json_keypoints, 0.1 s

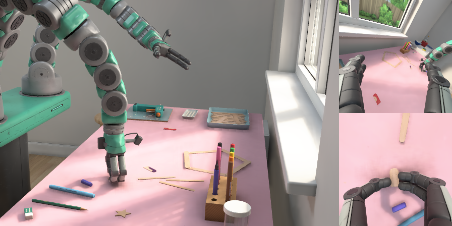R 548 -295 3, 0 0 -100, 58 -82 0, 12, tips 0 -17 129, 12 13 130, -12 13 130. L 592 257 280, 63 -74 -26, -65 -68 35, 126, tips 0 75 145, 12 -74 147, -12 -74 147. Camera 956 -1428 545, -21 94 -27, 97 22 3
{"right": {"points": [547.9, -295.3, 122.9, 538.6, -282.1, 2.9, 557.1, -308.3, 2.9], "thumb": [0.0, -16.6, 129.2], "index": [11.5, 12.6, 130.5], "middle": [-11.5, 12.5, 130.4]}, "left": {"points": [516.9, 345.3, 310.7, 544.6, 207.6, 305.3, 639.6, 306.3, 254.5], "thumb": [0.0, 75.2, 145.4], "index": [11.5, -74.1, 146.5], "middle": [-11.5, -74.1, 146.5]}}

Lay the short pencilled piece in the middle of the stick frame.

{"right": {"points": [547.4, -295.3, 139.6, 541.5, -287.0, 19.7, 553.0, -303.3, 19.6], "thumb": [0.0, -11.2, 126.3], "index": [11.5, 8.1, 128.6], "middle": [-11.5, 8.0, 128.4]}, "left": {"points": [516.9, 345.2, 310.8, 544.6, 207.5, 305.3, 639.6, 306.3, 254.5]}}
